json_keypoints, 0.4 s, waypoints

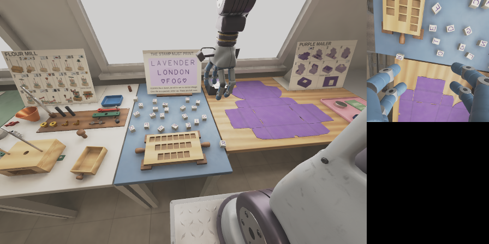R 728 11 230, -1 0 -100, 98 19 -1, 85, tips 18 -54 147, 18 47 147, -18 47 147, -18 -47 147. Base. Camera 323 182 489, 67 -7 -73, -10 -99 0
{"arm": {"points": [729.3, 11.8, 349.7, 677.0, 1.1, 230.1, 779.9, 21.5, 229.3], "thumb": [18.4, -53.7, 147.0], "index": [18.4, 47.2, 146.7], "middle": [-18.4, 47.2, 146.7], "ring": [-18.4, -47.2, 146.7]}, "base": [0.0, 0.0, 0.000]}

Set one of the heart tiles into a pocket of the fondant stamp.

{"arm": {"points": [796.6, 41.2, 308.0, 765.0, 63.3, 188.2, 827.1, 19.2, 187.9], "thumb": [18.4, -40.0, 141.0], "index": [18.4, 29.3, 130.8], "middle": [-18.4, 29.3, 130.8], "ring": [-18.4, -29.3, 130.8]}}
